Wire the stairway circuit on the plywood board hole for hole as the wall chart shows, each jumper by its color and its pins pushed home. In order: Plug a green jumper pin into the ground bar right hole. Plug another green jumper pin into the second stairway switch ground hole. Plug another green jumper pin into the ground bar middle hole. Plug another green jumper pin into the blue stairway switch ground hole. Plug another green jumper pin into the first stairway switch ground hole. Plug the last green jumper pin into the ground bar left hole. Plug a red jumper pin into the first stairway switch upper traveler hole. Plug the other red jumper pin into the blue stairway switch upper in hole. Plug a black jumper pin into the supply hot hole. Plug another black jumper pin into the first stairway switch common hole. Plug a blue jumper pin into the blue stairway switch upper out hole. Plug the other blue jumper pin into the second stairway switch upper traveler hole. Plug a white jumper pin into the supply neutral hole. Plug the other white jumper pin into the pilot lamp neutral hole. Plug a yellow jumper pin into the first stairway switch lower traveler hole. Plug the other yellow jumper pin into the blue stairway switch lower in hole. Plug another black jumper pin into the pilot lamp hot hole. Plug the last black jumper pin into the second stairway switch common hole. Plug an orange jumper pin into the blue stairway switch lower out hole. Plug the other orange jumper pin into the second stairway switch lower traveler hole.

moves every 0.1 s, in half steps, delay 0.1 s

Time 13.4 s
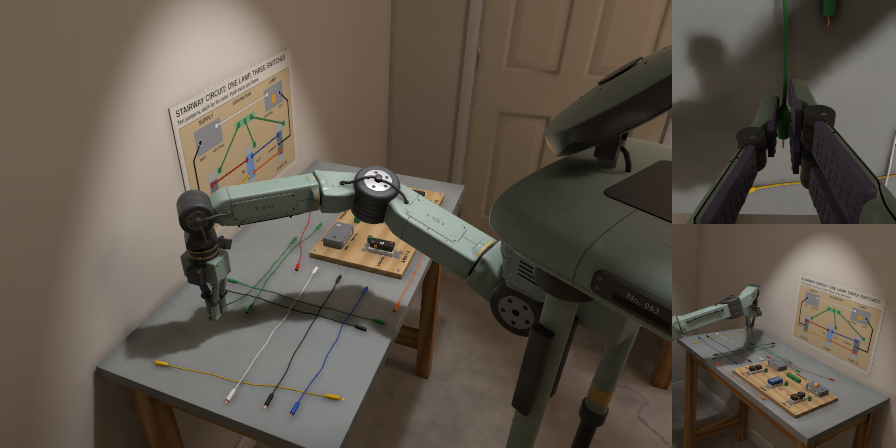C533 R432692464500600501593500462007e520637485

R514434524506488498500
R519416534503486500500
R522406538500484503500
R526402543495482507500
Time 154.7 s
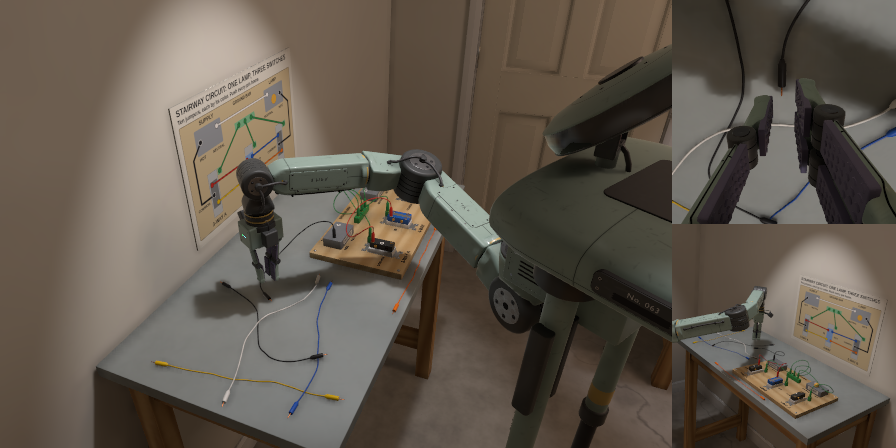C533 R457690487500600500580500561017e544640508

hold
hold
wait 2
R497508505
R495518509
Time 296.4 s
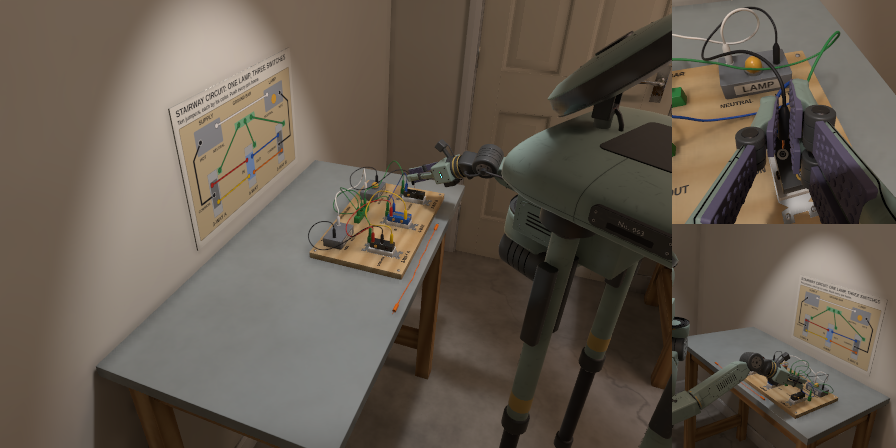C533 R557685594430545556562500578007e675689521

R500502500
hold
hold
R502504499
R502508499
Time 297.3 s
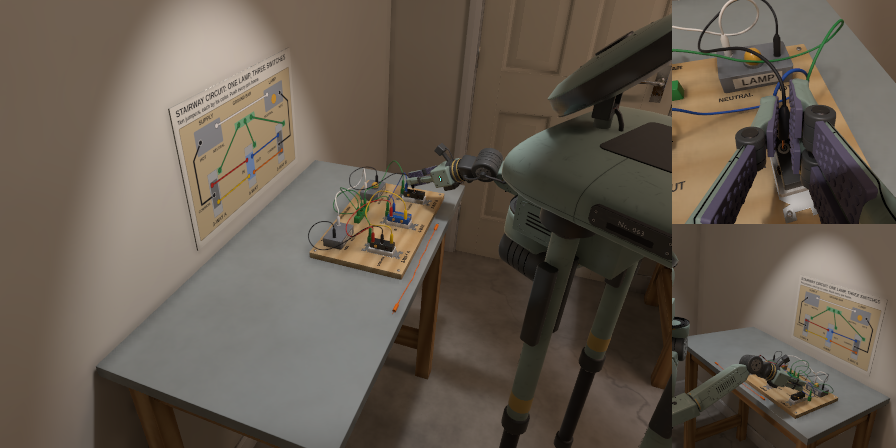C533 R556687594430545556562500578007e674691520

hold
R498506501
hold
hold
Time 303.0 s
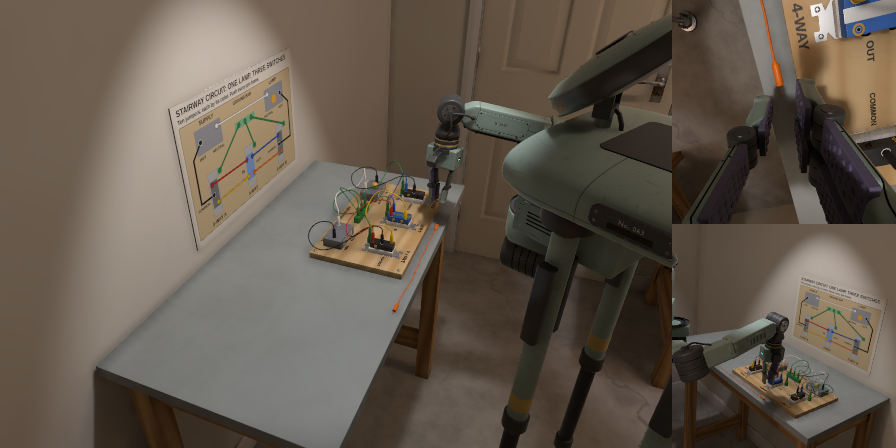C533 R570686564497600495415500553017e657642539

R502522496509472495500
R500514497506482498500
R502506499
hold
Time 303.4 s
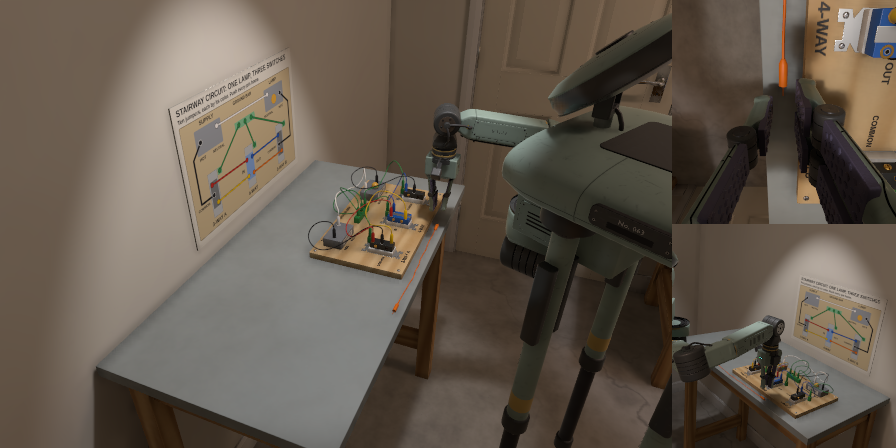C533 R570690563500600500408500539017e657643540

R500500500500500500500
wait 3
R499510496
R497520490
R494534482
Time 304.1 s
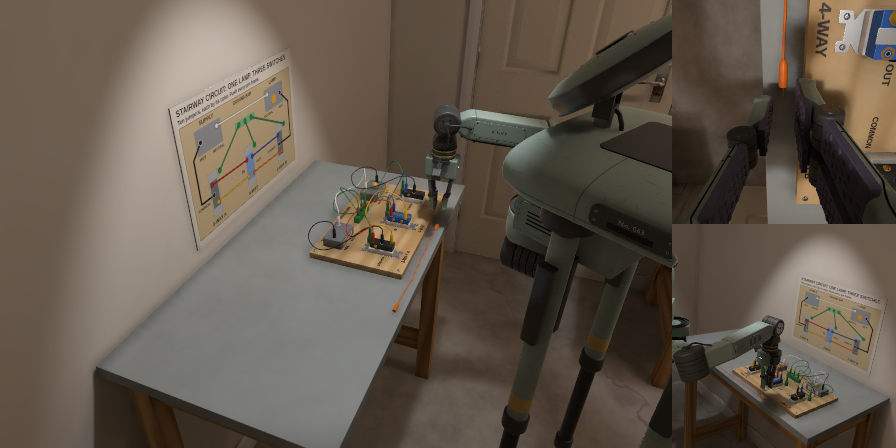C533 R570691562500600500408500539017e657644540

R491544479500502500500
R492548481
R496546485
R498536491
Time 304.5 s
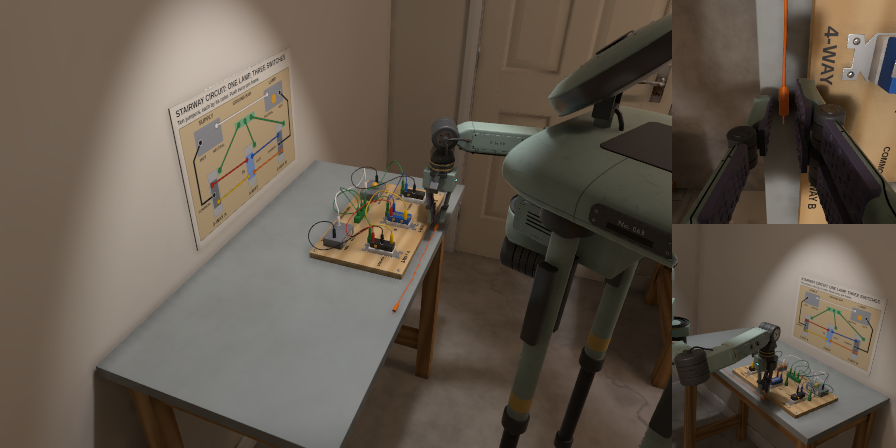C533 R569700558500600500408500540017e657647541

R499526498
R500516500
R500510500
hold
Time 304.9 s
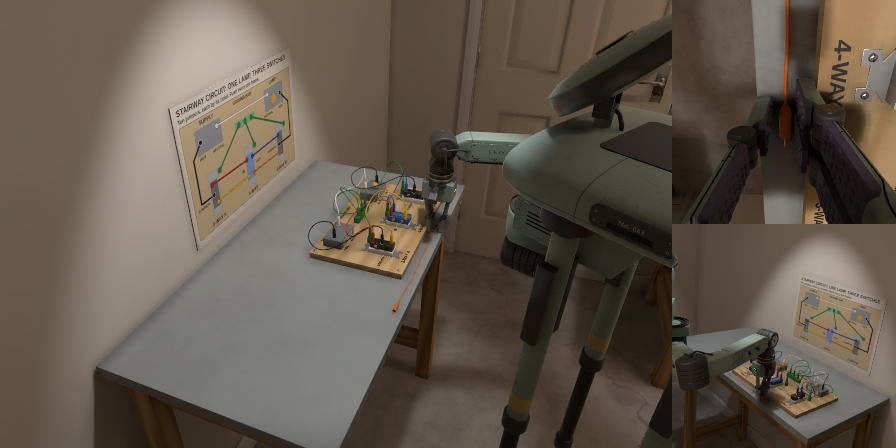C533 R569705558500600500408500540017e657649541

hold
hold
R498502501500500500492
R498502501500500500492
R500502500500500500484
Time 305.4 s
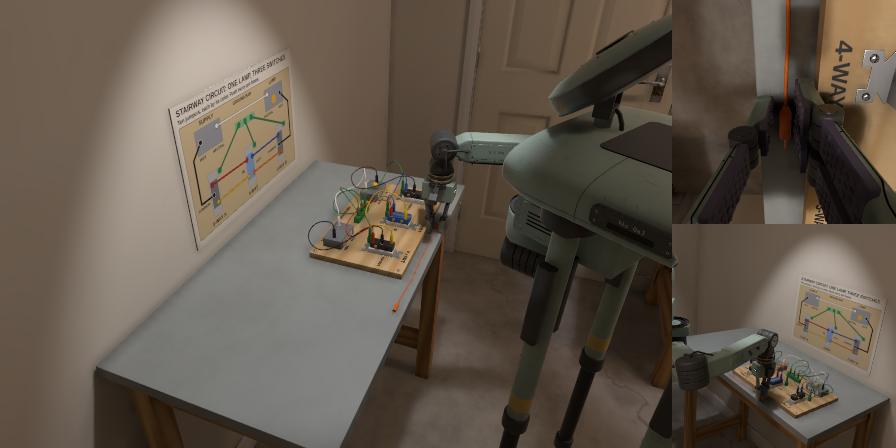C533 R568705558500600500408500540009e657649541

hold
hold
hold
hold
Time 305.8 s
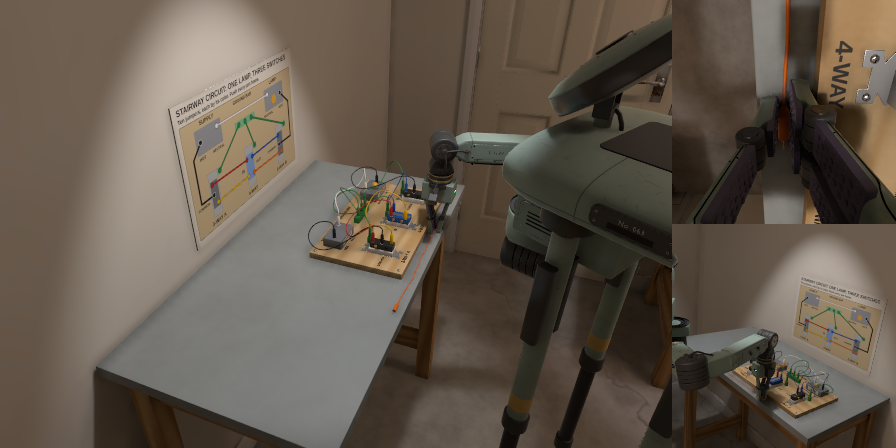C533 R569705558500600500408500540007e657649541

R500492500
R500480500
R500464503
R500456500
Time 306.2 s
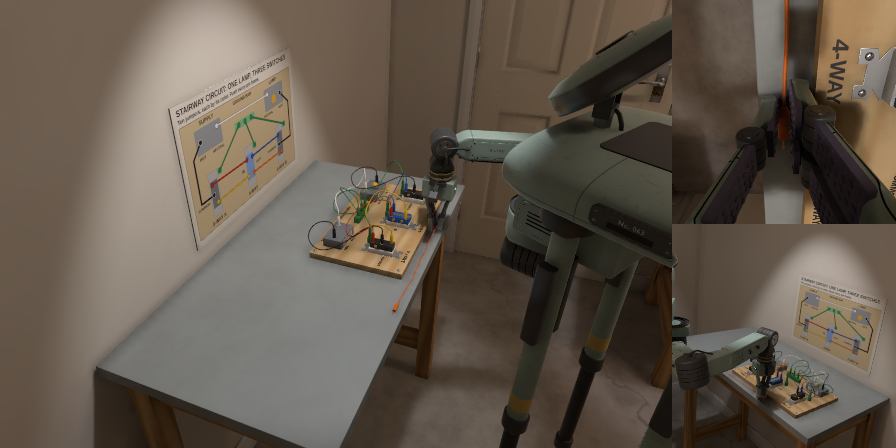C533 R569701558500600500408500540007e657647541

R500460500
R500472500
R500486500
R500494500
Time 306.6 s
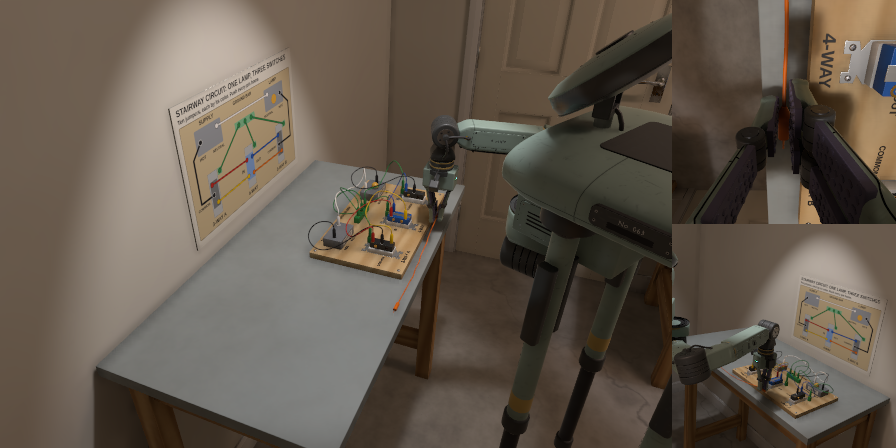C533 R569695558500600500408500540007e657644540

hold
hold
R495490494498502501500
R490478487497504502500
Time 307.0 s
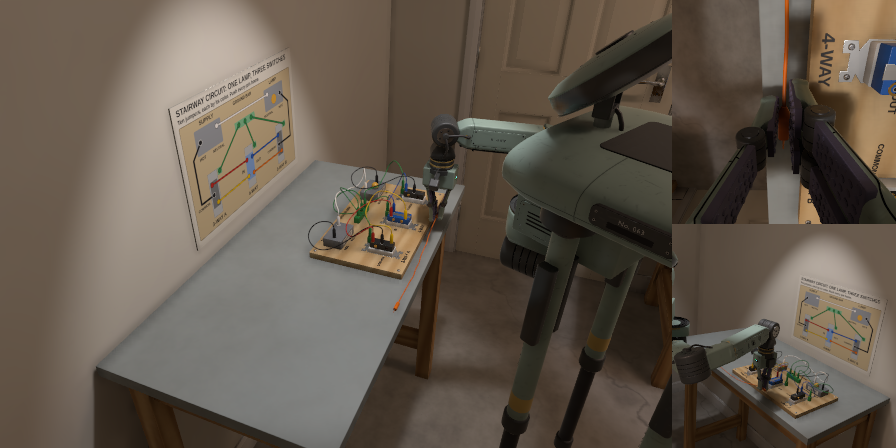C533 R568694557500600500409500541007e657644540

R480458478494506502500
R472442468490508503500
R465426459485510507500
R461418454481512508500
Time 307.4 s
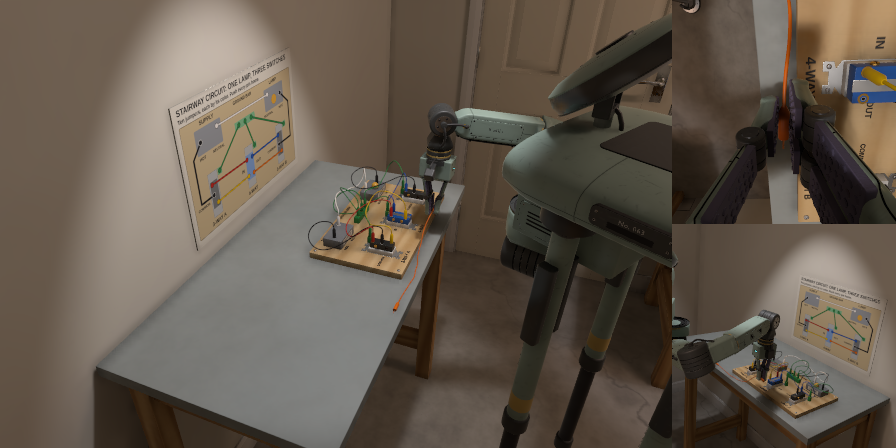C533 R563682551496600493411500546007e653639541

R455424446477514510500
R449434438473514511500
R442448433474514513500e470482511
R437458427476514511500e467480510
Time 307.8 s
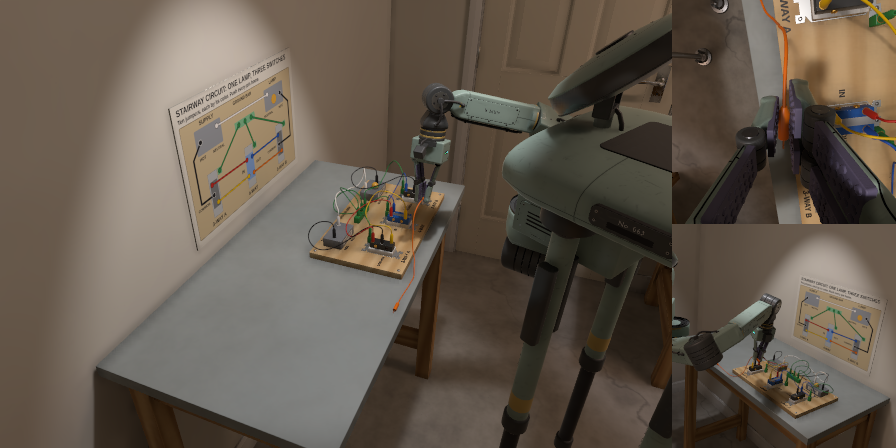C533 R552668539488597477416502554007e646634544

R432466421477514510500e463482511
R430470418477514510500e461486513
R428470415480514510500e453504524
R429470416480514510500e448516531
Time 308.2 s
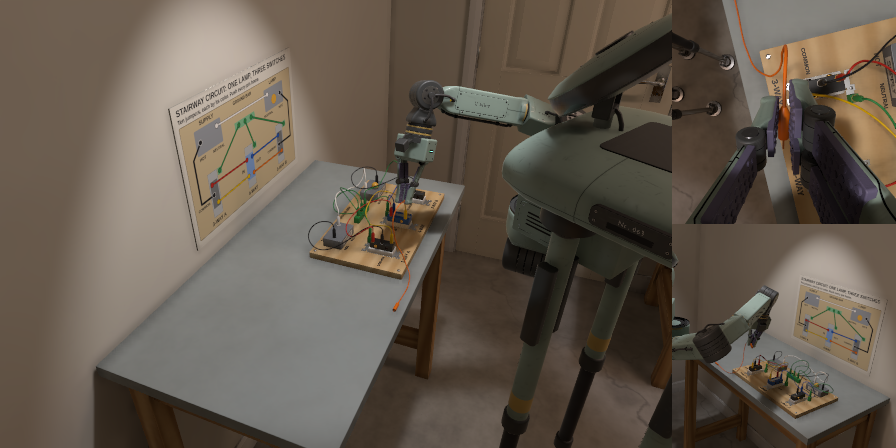C533 R538661522479591465422505562007e638631547

R429470416479514512500
R428470415477514510500
R428470415480514510500
R427472417480516510500e442506517
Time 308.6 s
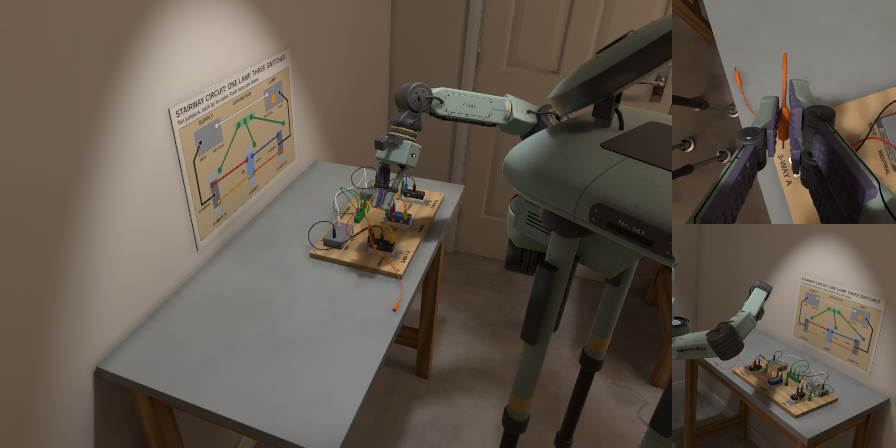C533 R523655504469584455428510568007e626630550

R428472419480516510500e440508517
R427470417480516510500e433506515
R428468415483516511500e429498510
R429470416485516510500e424500507
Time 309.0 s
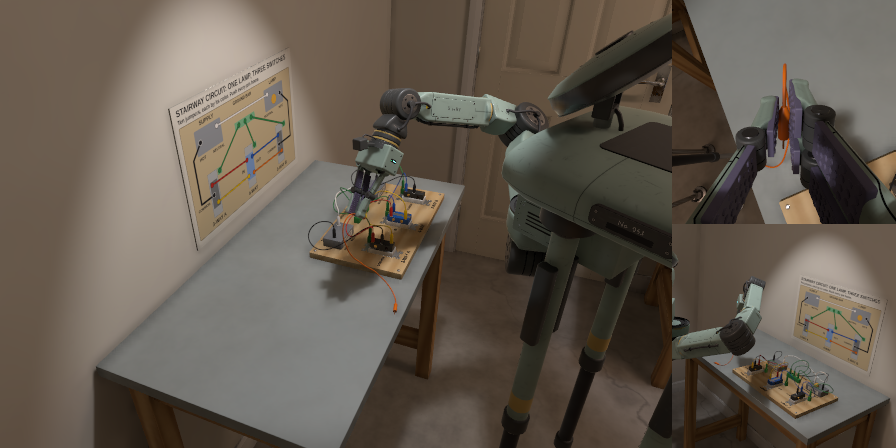C533 R508648487459576449435515575007e612630553

R427470417485516510500e419494500
R427470420487516510500e411498497
R427470417489516509500e403500493
R431472422491516507500e408496486
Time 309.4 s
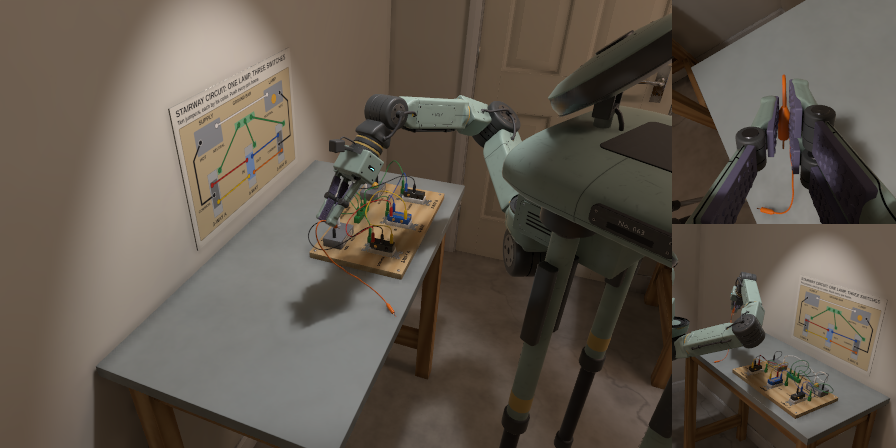C533 R493642469449568448443518580007e593629553

R445480444491516507500e434498488
R465488469491516507500e462512497
R493502508492516509500e501534514
R517512540492516509500e543542525
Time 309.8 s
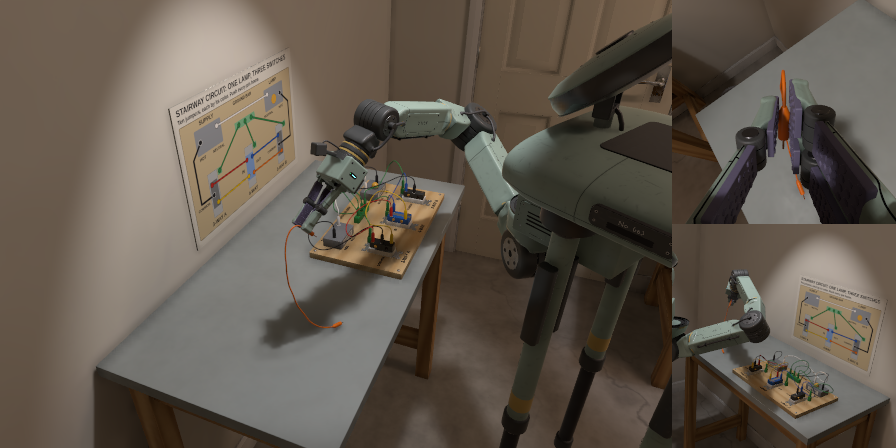C533 R485639462440563450451521584007e584631552

R537522570492516506500e582548532
R550528586492516506500e605554529
R555532592495516507500e619552521
R556532591497516505500
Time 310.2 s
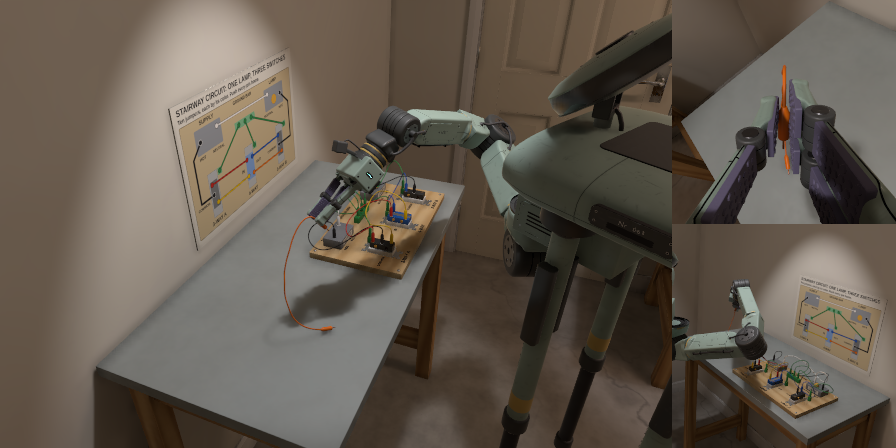C533 R495645479431556454460523589007e605642558

R556530591500516503500
R556532591501514502500
R555532592502514503500
R556534593502516503500
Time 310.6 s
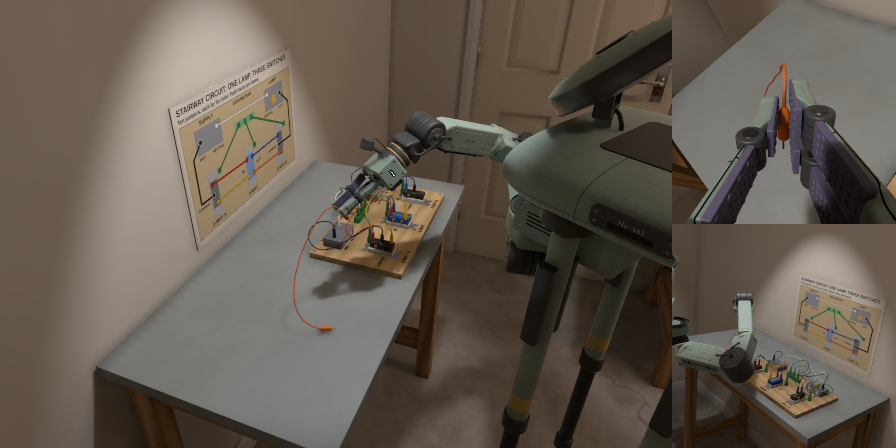C533 R507651498425554462469522593007e627656557

R556532593505516503500
R556532591507516502500
R557532595505516503500
R556532593505516503500
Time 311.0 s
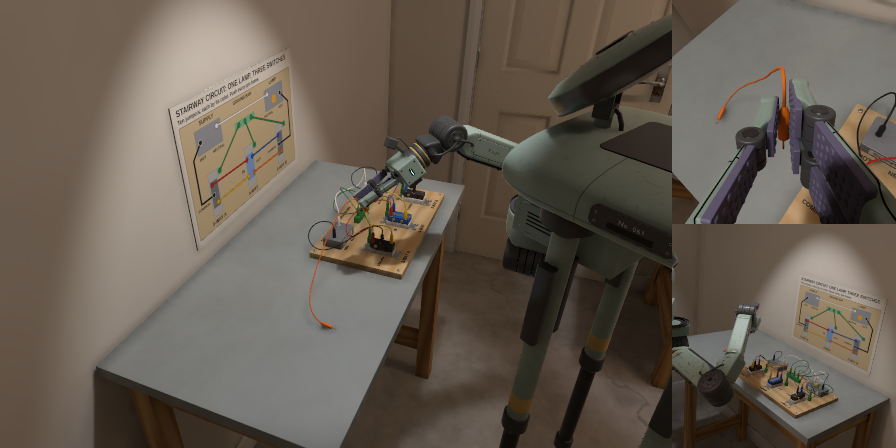C533 R519658517419552473480518596007e646670550

R556532593507516505500
R556532591508516504500
R557530592508516504500
R557530592507516505500
